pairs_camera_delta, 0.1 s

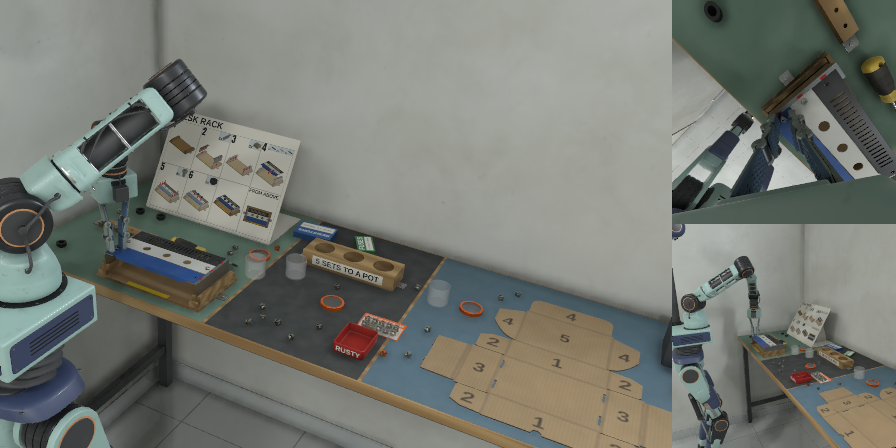R -537 43 1741, -9 89 44, 77 -22 59, 17. Base. Camera 962, 9 -89 -45

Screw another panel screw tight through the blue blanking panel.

position x=-1 y=+0 z=+0 rotation rx=+0.1 ry=+0.3 rz=+0.2
